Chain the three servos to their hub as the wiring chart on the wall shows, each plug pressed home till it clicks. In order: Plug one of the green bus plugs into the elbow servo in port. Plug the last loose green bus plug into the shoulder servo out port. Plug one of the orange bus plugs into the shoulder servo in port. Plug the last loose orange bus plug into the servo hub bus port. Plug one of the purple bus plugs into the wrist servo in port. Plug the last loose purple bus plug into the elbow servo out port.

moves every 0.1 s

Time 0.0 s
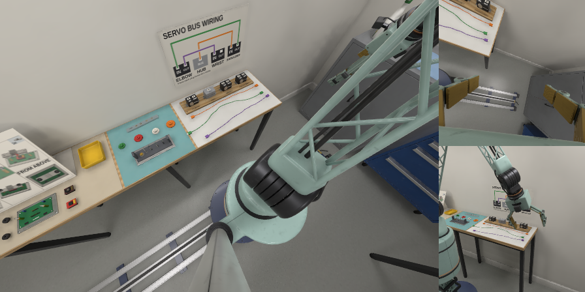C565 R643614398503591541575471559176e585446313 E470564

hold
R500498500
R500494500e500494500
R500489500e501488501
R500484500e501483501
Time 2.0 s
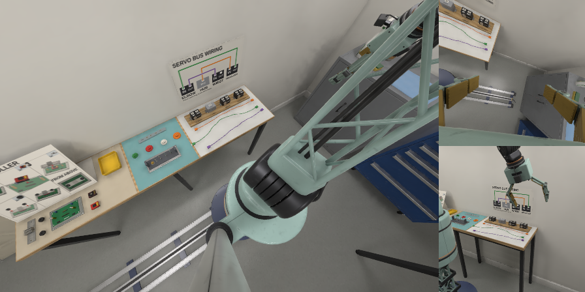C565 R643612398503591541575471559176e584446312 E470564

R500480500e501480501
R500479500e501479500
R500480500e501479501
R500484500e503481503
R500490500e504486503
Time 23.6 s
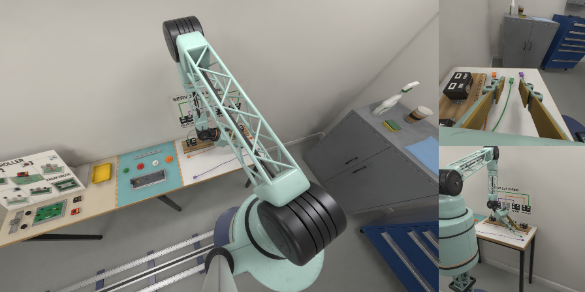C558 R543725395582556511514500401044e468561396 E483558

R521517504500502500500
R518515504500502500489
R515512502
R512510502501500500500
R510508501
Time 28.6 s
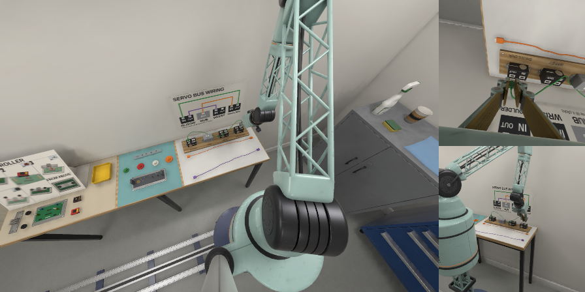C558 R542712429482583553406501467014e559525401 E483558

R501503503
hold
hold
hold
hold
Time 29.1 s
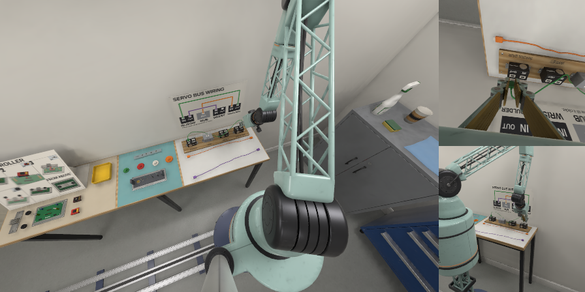C558 R543713430481583553406499467014e561526402 E483558

hold
hold
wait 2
R499505501500501500500
R499510501
R499511501
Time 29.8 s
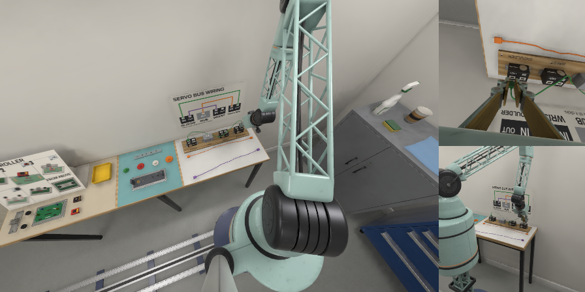C558 R543716430481583553405499468014e561528403 E483558

R500508500
R500505499
R500505500500501500500
R500504500
R500504500
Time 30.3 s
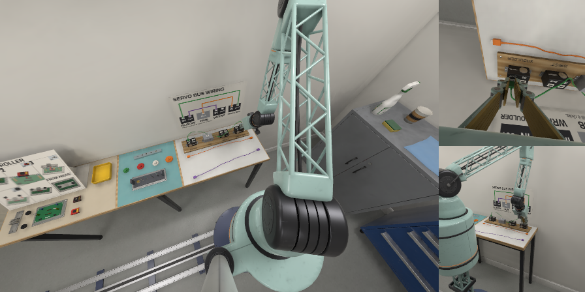C558 R543718430481582553405499468014e561532404 E483558

R500505500
R500507500
R500508501
R500508501
R500506500
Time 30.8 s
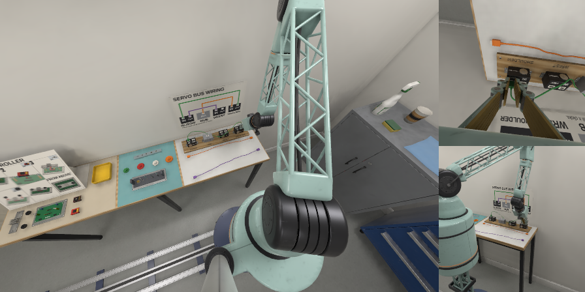C558 R543720430481582554405499468014e561535406 E483558

R500505500
R500503500
R500500500
R500499500
hold
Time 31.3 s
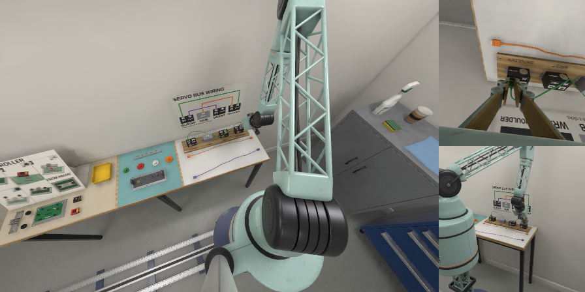C558 R543720430481583553405499468014e561533405 E483558

R500499500
hold
hold
R500499500500500500515
R500499500501500500512
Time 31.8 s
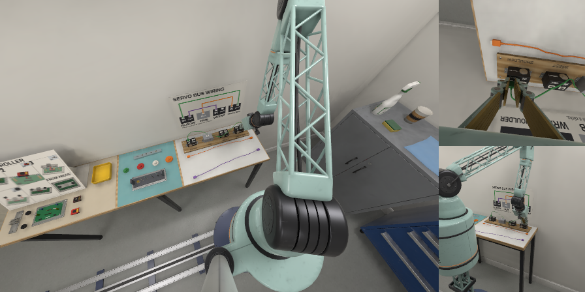C558 R542720430481583553405499468014e561533405 E483558

hold
hold
hold
hold
R501496497
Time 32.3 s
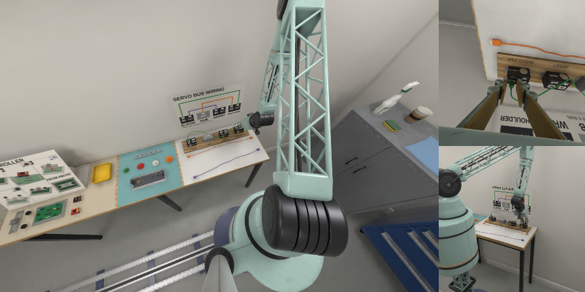C558 R542719430481582554405499468027e561534405 E483558

R503488492499500500500
R504480489
R504476488500500498500
R503475489502497493500
R502475490503492485500
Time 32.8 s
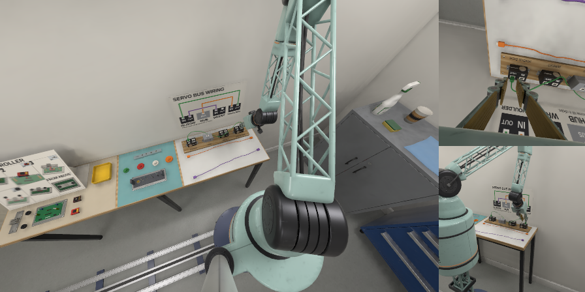C558 R544708424485583554406506465027e560523400 E483558

R501478492503488480500
R500482493503486476500
R501485494502486475517
R501488493501486474500
R501490493499487473500
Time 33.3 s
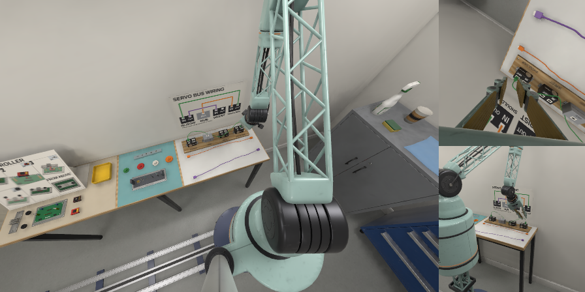C558 R545699420505583556430543443036e542514396 E483558

R502493493498487473500
R501496493497487473500
R503498493496487473500
R502501493495488473500
R503503493494489473500
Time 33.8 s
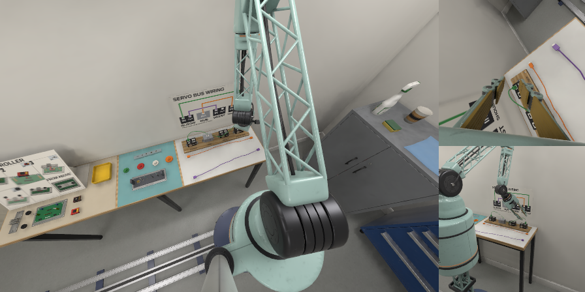C558 R546697416528579554472561426044e521514395 E483558

R503505494492489473500
R503508494491489473500
R503511494490490474500
R503513496489491474500
R503516496487492474500
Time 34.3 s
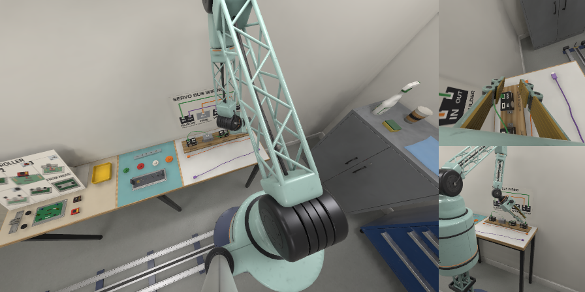C558 R549702413551571548515548414044e500525396 E483558

R503520496486493474500
R504524497485495475500
R505527498484496476500
R505531500484498479500
R506535501485500483500
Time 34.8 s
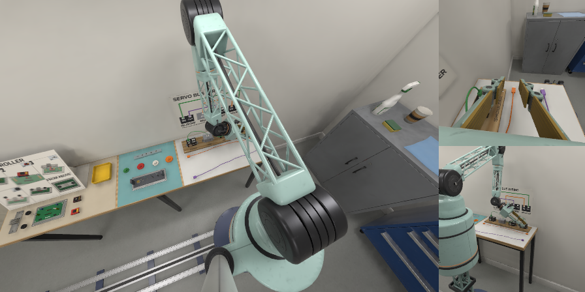C558 R551716412574558534535511407044e483548399 E483558

R506533501489501489500
R505527501494501495500
R503517501498501498500
R502508501
hold
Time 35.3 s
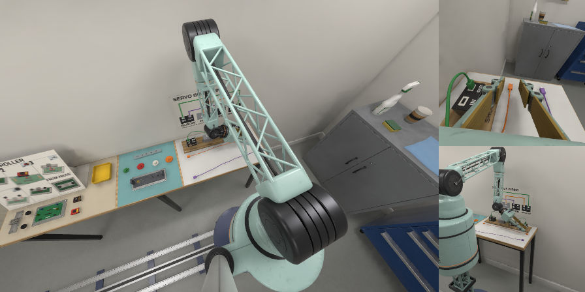C558 R554726413580554528533500406044e481564403 E483558

hold
hold
R503507501500500501486
R506513502
R507516503500501500500
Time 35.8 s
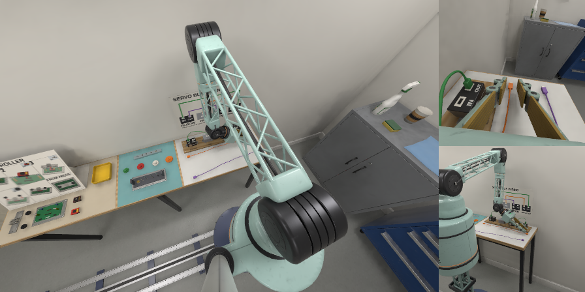C558 R555730413579555528533500406030e482566404 E483558

R506513502
R505510501
R504510501
R502506501
R501502501
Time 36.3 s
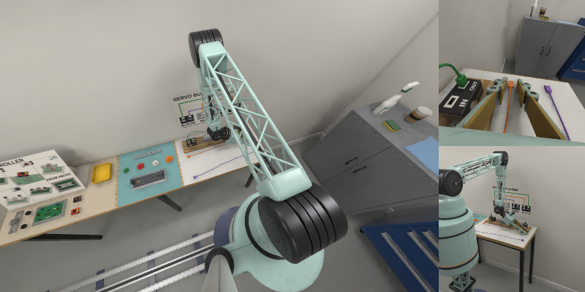C558 R557735414579554527533500405030e484572406 E483558

hold
R500500500500500500470
hold
hold
hold
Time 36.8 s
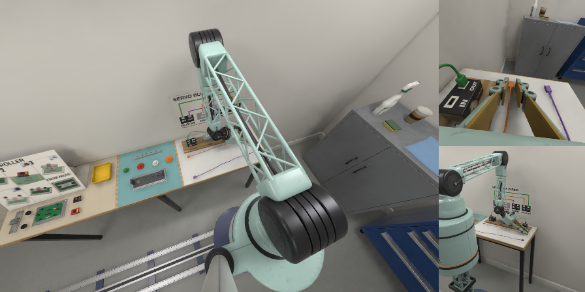C558 R557735414579554527533500405015e484572406 E483558

hold
hold
R500498500
R497487499
R495477498
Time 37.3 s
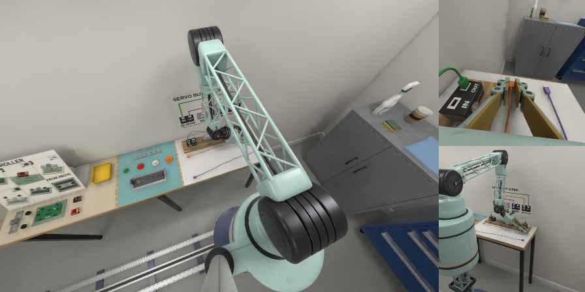C558 R556731414579554528533500406014e484570405 E483558

R494474498
R496477499
R498487499
R499495499
hold
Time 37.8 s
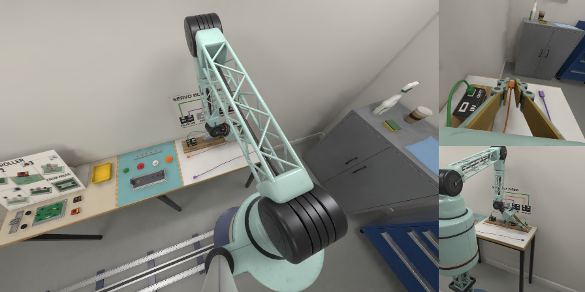C558 R555723413579555527533500405014e483559403 E483558

hold
hold
R497491501504499503500
R494482501508499507500
R493479500512500512500
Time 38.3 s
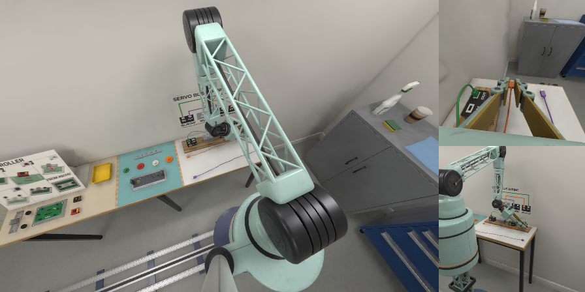C558 R553718414575557533533510406014e483555402 E483558

R493482501515502516500
R492485502517504519500
R490486502517505522500
R490487503515507523500
R490488503514508524500
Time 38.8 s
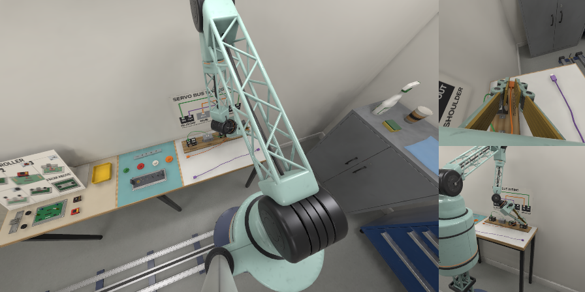C558 R548710415556569546513548413014e491538399 E483558

R490490504513509525500
R490492505511510526500
R490494506510511527500
R490495506509511527500
R490497506507512527500
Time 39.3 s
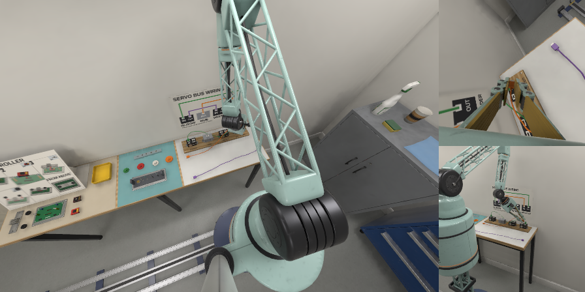C558 R542706417533579552470561427014e507526398 E483558

R490498506506512527500
R491499507505513527500
R492501508504513527500
R492503508502514527500
R493504508501514528500
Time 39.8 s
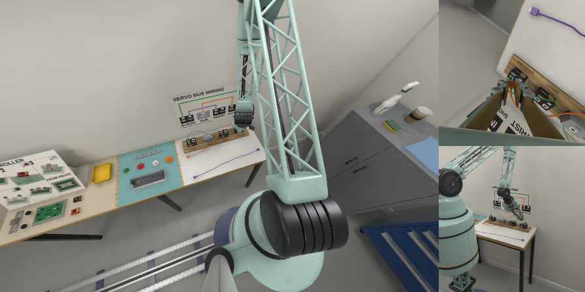C558 R537707421510584554427543446014e524520399 E483558

R494505508500514527500
R496506508499513526500
R496507508499512524500
R498508509498510521500
R498510509498507516500
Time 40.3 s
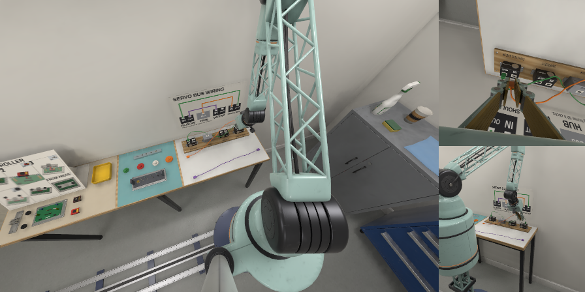C558 R534710425489584552406508467014e543522401 E483558

R498511508499504511500
R499507506500502506500
hold
hold
hold
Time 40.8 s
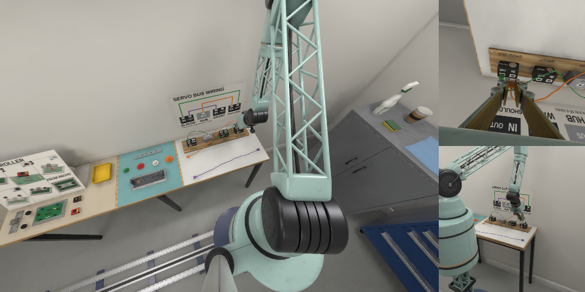C558 R534713427484584552405501469014e548526402 E483558

hold
R500505500
R500509501499500501500
R500509501
R501506501
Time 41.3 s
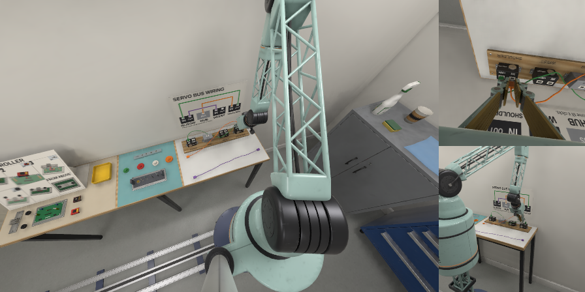C558 R534716427483584552405500469014e549528404 E483558

R500505500
R500506500
R500505500
R500504500
R500504500
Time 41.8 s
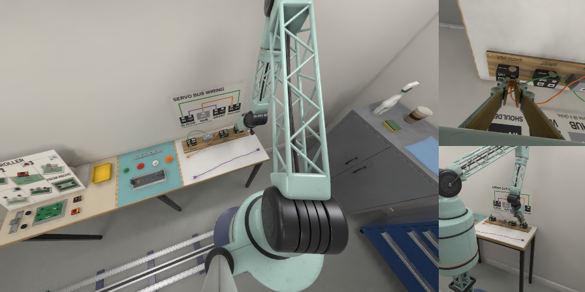C558 R534718427483584552405500469014e549531405 E483558

R500504500
R500506500
R500509500
R500511500
R500511501
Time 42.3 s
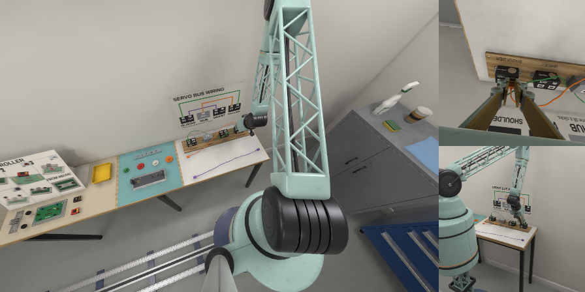C558 R534720427483583553405500469015e550534406 E483558

R500506501
hold
R500503501
R500500501
hold
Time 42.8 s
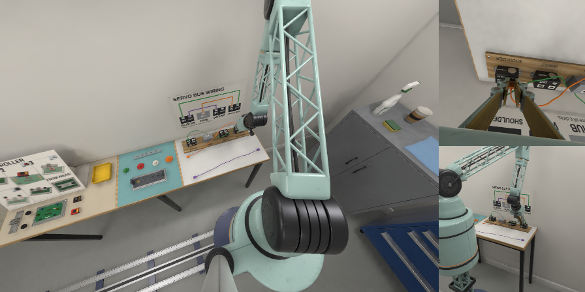C558 R534720427483584551405500469014e550533406 E483558

R500499500
hold
hold
R500499500500500500514
R500499500501500500512
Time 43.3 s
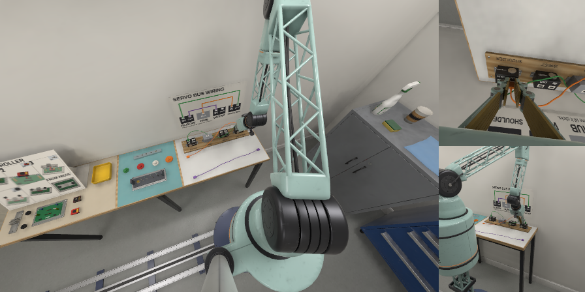C558 R534720427483584552405500469018e549533406 E483558

hold
hold
R501496497
R503488492499501500500
R503479489
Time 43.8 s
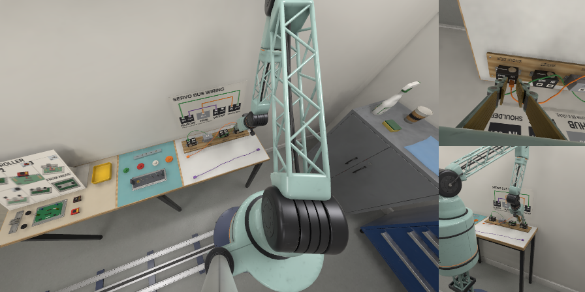C558 R535716425483584552405500470027e550531405 E483558

R501473488498502499500
R494472487494504496500
R482472485490506493500
R472473483486508491517
R462476480484511493500
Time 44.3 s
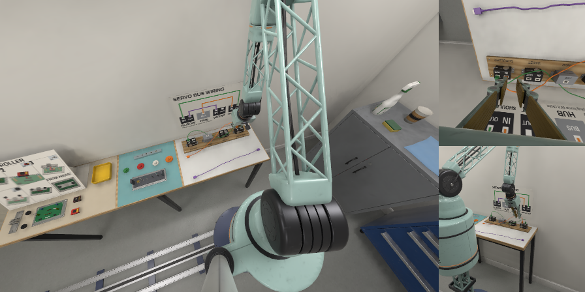C558 R527701417495592540402504479032e534509393 E483558

R454481476483514495500
R450487475483514498500
R451492476483513501500
R455495477484513504500
R453498475483515507500
